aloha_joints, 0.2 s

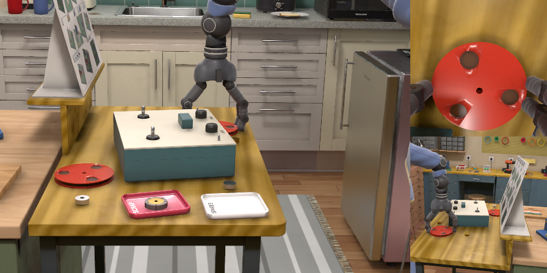R joints 126 45 -128 121 -68 16 -42, 652 -275 22, 0 0 -100, -92 -39 1, 117, tips 0 -71 177, 15 69 178, -15 69 178. Torso joints 549. Base. Camera 355 1443 512, 18 -94 -29, -98 -19 2
[2.200, 0.781, -2.230, 2.118, -1.194, 0.272, -0.730, 0.77, 0.000, -0.071, 0.177, 0.015, 0.069, 0.178, -0.015, 0.069, 0.178, 0.549, 0.000, 0.000, 0.000]

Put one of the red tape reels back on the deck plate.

[2.207, 0.781, -2.227, 2.117, -1.200, 0.281, -0.731, 0.67, 0.000, -0.057, 0.178, 0.015, 0.059, 0.179, -0.015, 0.058, 0.179, 0.549, 0.000, 0.000, 0.000]
